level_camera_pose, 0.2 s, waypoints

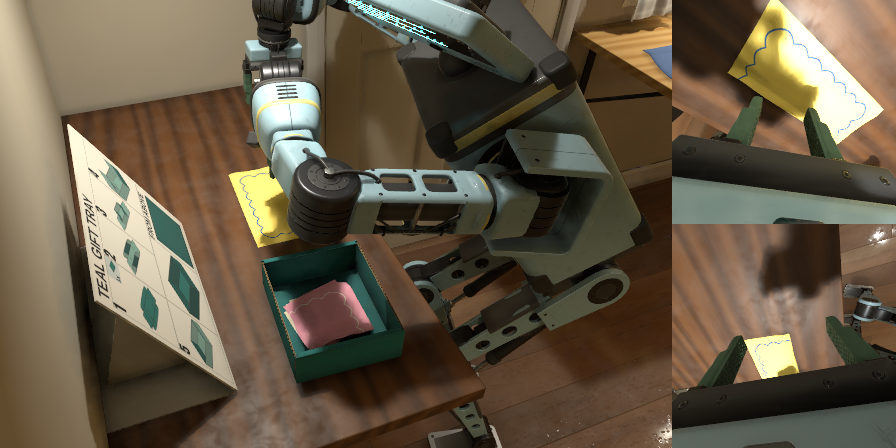R -125 685 1232, -7 100 -2, 94 7 34, 96. L -85 736 999, 0 100 -1, -73 1 69, 51. Base. Camera 823, 1 65 76, 100 -2 0
R469671558493600498594507534096 L479684500500600499427501569051 B500500500

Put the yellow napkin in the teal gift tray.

R467670560491600497594509534101 L476685502500600499437501578054
